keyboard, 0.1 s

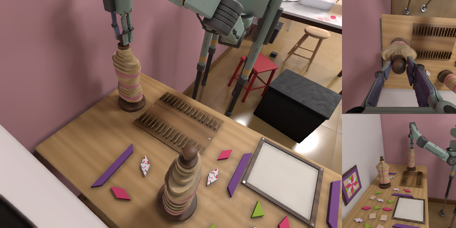R -162 350 673, 0 100 0, 84 0 -54, 38. Base. Camera 695, 4 76 65, 100 -6 0

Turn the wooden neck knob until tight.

-
